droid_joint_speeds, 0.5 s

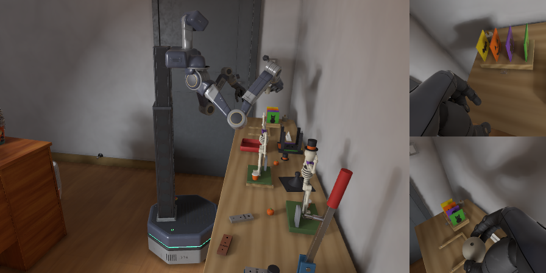R joints 37 58 -31 94 83 -94 29, 491 -107 348, -29 66 -70, 92 40 0, 32, tips 15 22 124, 23 69 126, 6 68 125, -10 42 56, -22 42 51. L joints 35 25 -2 117 14 -109 4, 426 359 176, 1 -19 -98, -91 -42 7, 18, tips 14 -24 124, 15 -70 126, 6 -43 74, -10 -40 66, -21 -39 60. Torso joints 600. Base. Camera 26 -1671 648, 6 94 -35, 100 -6 1

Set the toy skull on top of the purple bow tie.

[0.00, 0.00, 0.00, 0.00, 0.00, 0.00, 0.00, 0.82, 0.000, 0.000, 0.000, 0.000, 0.000, 0.000, 0.000, 0.000, 0.000, 0.000, 0.000, 0.000, 0.000, 0.000, 0.000, 0.00, 0.00, 0.00, -0.01, 0.00, 0.00, 0.00, 0.81, 0.000, 0.000, 0.000, 0.000, 0.000, 0.000, 0.000, 0.000, 0.000, 0.000, 0.000, 0.000, 0.000, 0.000, 0.000, 0.000, -0.063, -0.294, -0.250]
